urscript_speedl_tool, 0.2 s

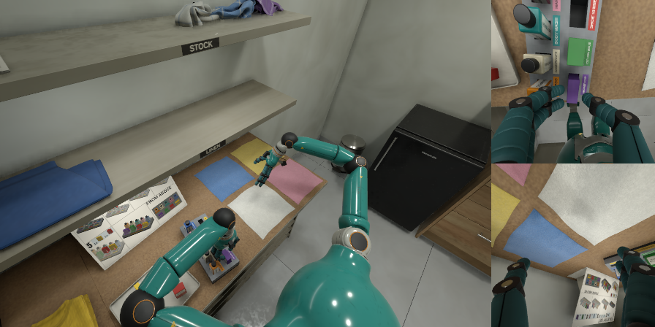R 97 790 748, -53 85 -4, 8 0 -100, 126, tips 0 -75 146, 12 74 147, -12 74 147. L -36 847 371, 1 100 0, 78 -1 62, 26, tips 0 22 146, 12 -21 147, -12 -21 147. Base. Camera 949, 3 70 71, 100 -5 0

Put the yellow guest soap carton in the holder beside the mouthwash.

speedl(in_tool([0.000, 0.000, 0.000, 0.00, 0.00, 0.00]), a=5) # right
rq_move(0) # right
set_thumb([0.000, 0.000, 0.000]) # right
set_index([0.000, 0.000, 0.000]) # right
set_middle([0.000, 0.000, 0.000]) # right
speedl(in_tool([0.002, -0.008, -0.131, 0.00, 0.00, -0.04]), a=5) # left
rq_move(204) # left
set_thumb([0.000, 0.000, 0.000]) # left
set_index([0.000, 0.000, 0.000]) # left
set_middle([0.000, 0.000, 0.000]) # left
set_base([0.000, 0.000, 0.00])
